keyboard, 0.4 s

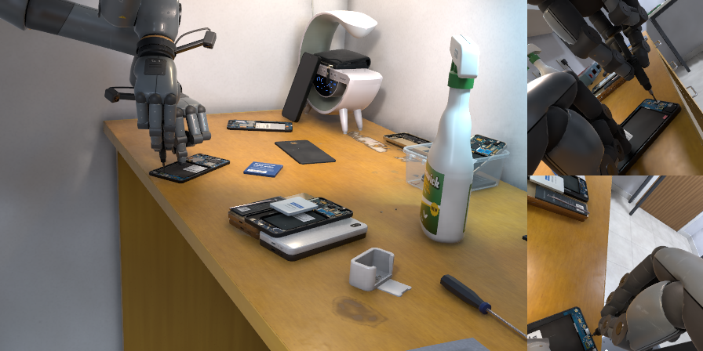R -150 311 1063, 0 100 0, 6 0 -100, 0, tips 21 40 122, 24 52 123, 6 56 125, -14 43 56. L -122 361 1130, 26 88 -39, -48 47 74, 0, tips 23 -44 81, 23 -40 120, 6 -44 75, -13 -40 67. Base. Camera 377, 1 32 95, 100 -4 0

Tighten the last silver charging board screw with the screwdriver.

R> a2 f6 s2
